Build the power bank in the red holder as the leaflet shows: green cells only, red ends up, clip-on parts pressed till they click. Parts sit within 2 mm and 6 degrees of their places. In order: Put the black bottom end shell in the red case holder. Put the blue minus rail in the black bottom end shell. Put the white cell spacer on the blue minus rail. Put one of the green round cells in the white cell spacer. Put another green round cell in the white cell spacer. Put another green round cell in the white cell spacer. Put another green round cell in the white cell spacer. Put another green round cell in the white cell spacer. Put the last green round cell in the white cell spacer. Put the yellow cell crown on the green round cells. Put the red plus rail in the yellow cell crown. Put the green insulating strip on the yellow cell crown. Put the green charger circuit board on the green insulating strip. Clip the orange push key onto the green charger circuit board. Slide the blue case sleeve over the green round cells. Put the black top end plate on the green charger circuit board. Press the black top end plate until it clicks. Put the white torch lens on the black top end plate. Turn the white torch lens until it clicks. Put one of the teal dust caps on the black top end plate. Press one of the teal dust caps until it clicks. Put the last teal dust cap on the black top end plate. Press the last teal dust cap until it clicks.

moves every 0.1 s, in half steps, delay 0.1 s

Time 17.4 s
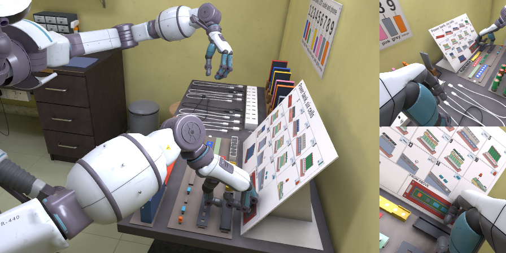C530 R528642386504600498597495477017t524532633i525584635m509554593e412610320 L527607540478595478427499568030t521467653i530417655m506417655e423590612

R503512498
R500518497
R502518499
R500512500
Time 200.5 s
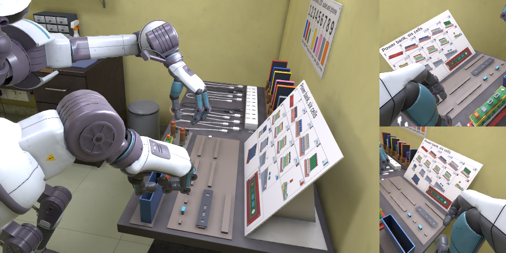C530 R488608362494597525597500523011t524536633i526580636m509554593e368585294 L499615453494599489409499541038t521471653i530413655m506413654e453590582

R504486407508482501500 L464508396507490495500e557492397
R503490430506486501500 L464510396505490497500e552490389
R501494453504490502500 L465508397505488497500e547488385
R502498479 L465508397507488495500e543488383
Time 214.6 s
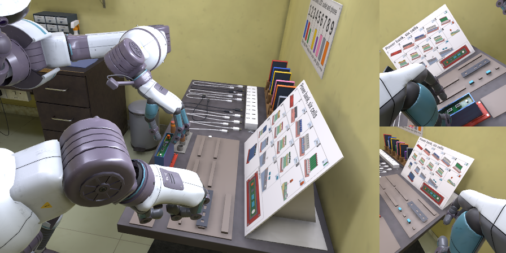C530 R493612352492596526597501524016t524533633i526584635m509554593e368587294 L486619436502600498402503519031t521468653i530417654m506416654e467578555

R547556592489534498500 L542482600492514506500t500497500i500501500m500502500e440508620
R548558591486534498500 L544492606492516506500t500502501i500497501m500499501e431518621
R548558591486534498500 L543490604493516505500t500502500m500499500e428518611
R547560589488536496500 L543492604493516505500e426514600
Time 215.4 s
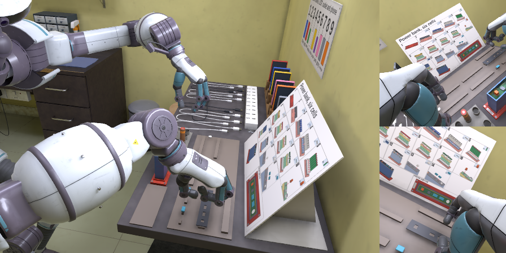C530 R513635386503599512597500477016t524533633i526584635m509554593e398592307 L503613478494599489409499541031t521467653i530417655m506417654e440582598

R506542513497504500500 L541492601492514506500
R501526502 L542490602493514505500
R500512500 L544492601493516505500
L545492603493516505500
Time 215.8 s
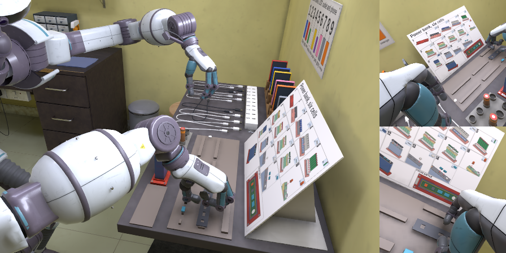C530 R514642388504599510596499473016t524533633i526584635m509554593e402595310 L511611500489598484414498551031t521468653i530417655m506417654e427583609

L545490603493516505500
L542492602493516505500e479498515
L542490600493516505500
L541490598493514505500
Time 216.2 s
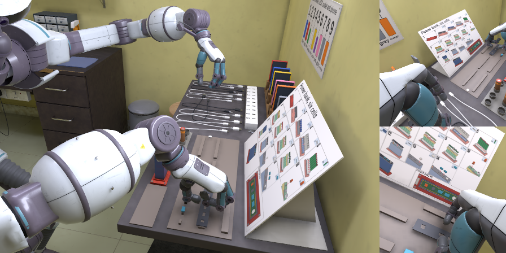C530 R514642389504599510596499473016t524533633i526584635m509554593e402595310 L520609521484597481421499561031t521468653i530417655m506417654e421584613

L537494589493514505500
L531496569496510505500
L519496545500506503500
L509498520501504502500
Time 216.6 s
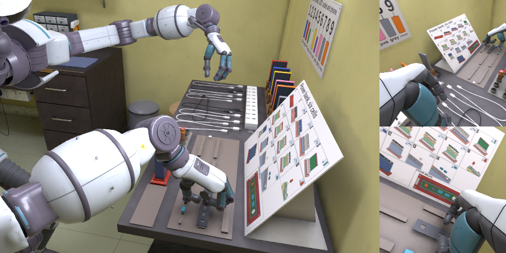C530 R514642389504599510596499473016t524533633i526584635m509554593e402595310 L527608538479595478426499568031t521468653i530417655m506417654e421585613

hold
L500500500
hold
R500502500
R500508500
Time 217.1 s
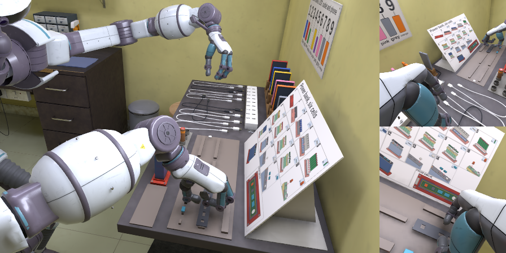C530 R514642389504599510596499473016t524533633i526584635m509554593e402595310 L527607540478595478427499569031t521468653i530417655m506417654e422585613

R500514500
R500516500
R500514500
R500510500
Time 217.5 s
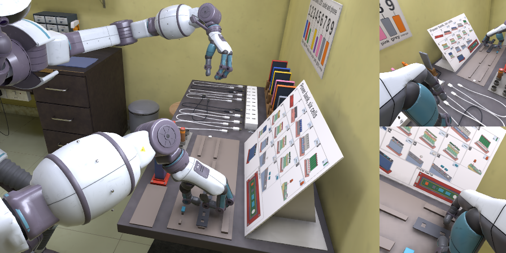C530 R514645389504599510596499473016t524533633i526584635m509554593e402596310 L527607540478595478427499569031t521468653i530417655m506417654e422585613

hold
hold
Rt500501500i500498500
Rt500505500i500495500
hold
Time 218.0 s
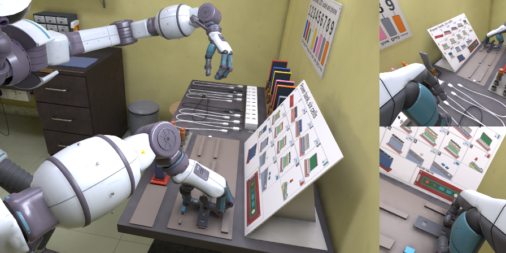C530 R514646389504599510596499473016t524533633i526583635m509554593e402597311 L527607540478595478427499569031t521468653i530417655m506417654e422585613

Ri501495500
Ri501495500
Rt500498500i500499500
Rt500501498i500497498m500500498
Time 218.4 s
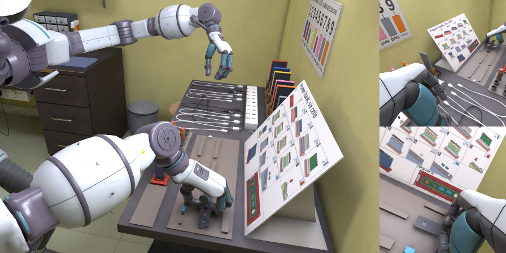C530 R514646389504599510596499473009t524537633i526578636m509554593e402597311 L527607540478595478427499569031t521468653i530417655m506417654e422585613

Rt501503498i501496498m500499496
Rt501502499i501498499
Rt501504499i501495499m500500496
Rt500505498i500494498m500500496
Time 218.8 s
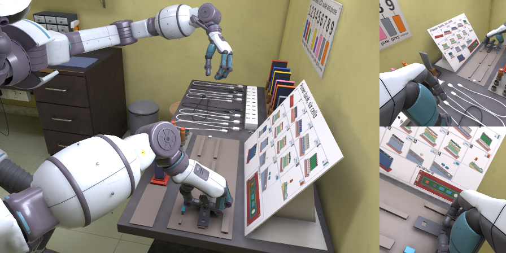C530 R514646389504599510596499473009t525536633i527577635m509553590e402597311 L527607540478595478427499569031t521468653i530417655m506417654e422585613

Rm500500496
Rt500506498m500500496
R500498500t500507498i501493497
R500486500m500501497e503486500
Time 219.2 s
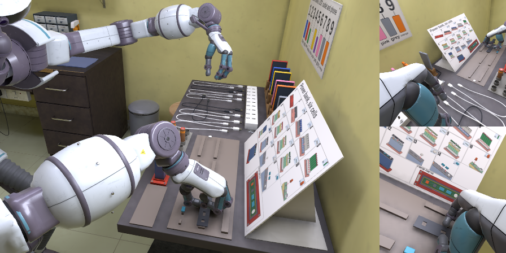C530 R514646389504599510596499473009t524536633i526577635m509554584e402597311 L527607540478595478427499569031t521468653i530417655m506417654e422585613

R500472503t500509497i501492497
R498462504m500501497
R496460505
R494462509
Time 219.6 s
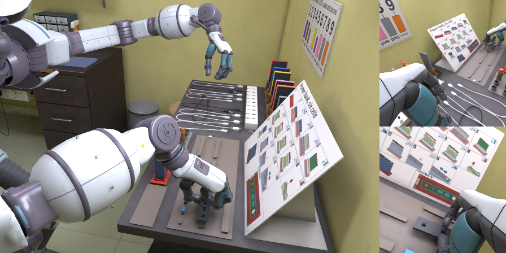C530 R514641389504599510596499473009t524536634i526576635m509555581e402594310 L527607540478595478427499569031t521468653i530417655m506417654e422585613

R492466513
R488470518m500501499
R484470523
R476470536e513482508
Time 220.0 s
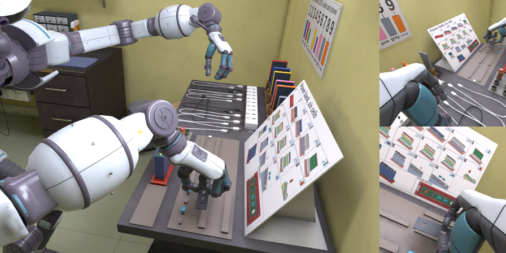C530 R512634391504599510596499473009t523536634i526576635m509555579e403592311 L527607540478595478427499569031t521468653i530417655m506417654e422585613

R467472550500502503500e517480510
R455474565e523482516
R446472577e529484521
R443474583500500503500e534486525 Le497496502
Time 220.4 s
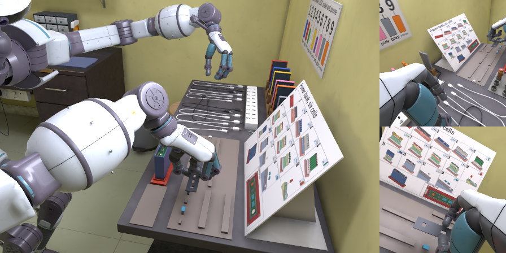C530 R505628401504599510596499472010t523536634i526576635m509556579e406588313 L527607540478595478427499569031t521468653i530417655m506417654e422585613

R443474583501500504500e539484531
R443474583501502504500e543480538
R444478580e543482538
R453484572
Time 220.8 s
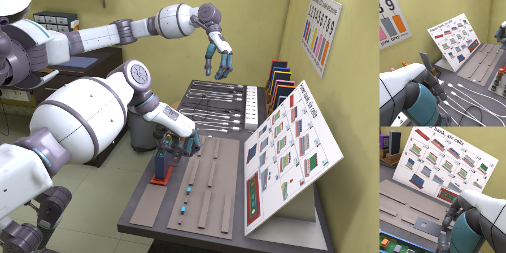C530 R493622419502599510596501471010t523536634i526576635m509556579e414585319 L527607540478595479427499569031t521468653i530417655m506417654e422584613

R463492555500500503500
R478508532
R489522515
R498520504
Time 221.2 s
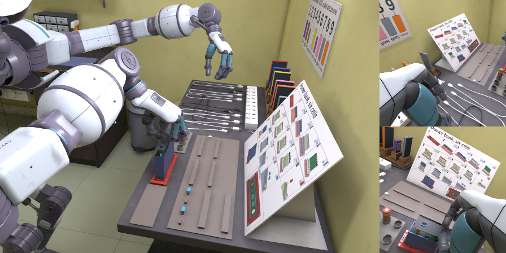C530 R485621431502599510596501471010t523536634i526576635m509556579e420584325 L527607540478595478427499569031t521468653i530417655m506417654e422585613

R501508502501500502500
R500500500
hold
hold
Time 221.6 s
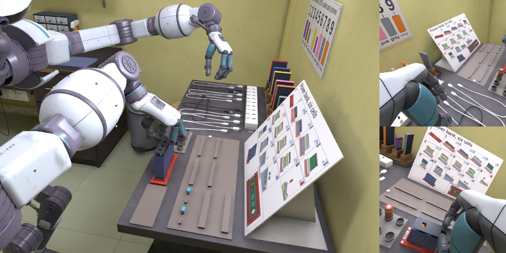C530 R484623431501599510596502471010t523536634i526576635m509556579e421585325 L527607540478595478427499569031t521468653i530417655m506417654e422585613

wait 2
R500498500
hold
Rt502509496
hold
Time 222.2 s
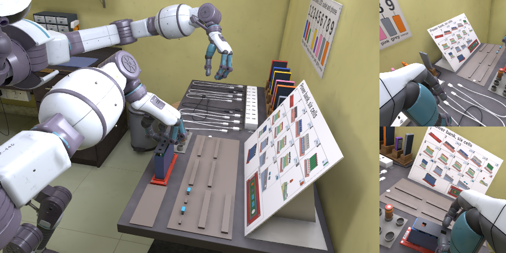C530 R484623431501599510596502471010t523536634i526576635m509556579e420585325 L527607540478595478427499569031t521468653i530417655m506417654e422585613

hold
R501502502502500499500
R501502502504500499500
R500502500506500501500
